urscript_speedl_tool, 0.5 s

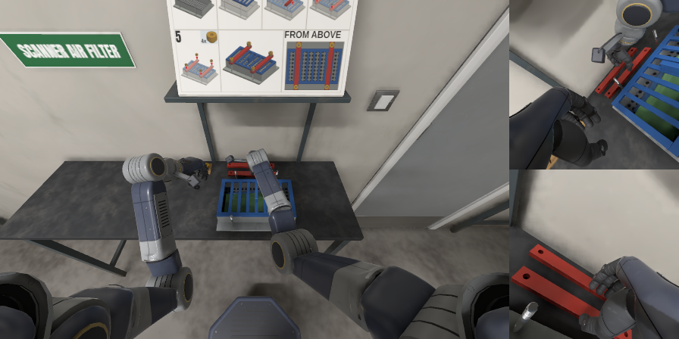R -10 634 563, -5 99 11, 3 -11 99, 39, tips 15 20 124, 21 74 125, 4 74 125, -12 73 122, -27 76 109. L -193 511 389, 3 100 6, -35 7 -93, 26, tips 15 -27 124, 21 -67 125, 4 -68 125, -12 -68 122, -27 -70 109. Base. Head 0 49. Camera 684, 0 75 66, 100 0 0

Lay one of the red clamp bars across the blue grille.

speedl(in_tool([-0.003, -0.003, 0.047, 0.14, 0.01, 0.01]), a=5) # right
rq_move(153) # right
set_thumb([0.000, 0.000, 0.000]) # right
set_index([0.000, 0.000, 0.000]) # right
set_middle([0.000, 0.000, 0.000]) # right
set_ring([0.000, 0.000, 0.000]) # right
set_little([0.000, 0.000, 0.000]) # right
speedl(in_tool([0.000, 0.000, 0.000, 0.00, 0.00, 0.00]), a=5) # left
rq_move(185) # left
set_thumb([0.000, 0.000, 0.000]) # left
set_index([0.000, 0.000, 0.000]) # left
set_middle([0.000, 0.000, 0.000]) # left
set_ring([0.000, 0.000, 0.000]) # left
set_little([0.000, 0.000, 0.000]) # left
set_base([0.000, 0.000, 0.000])
set_head([0.00, 0.00])
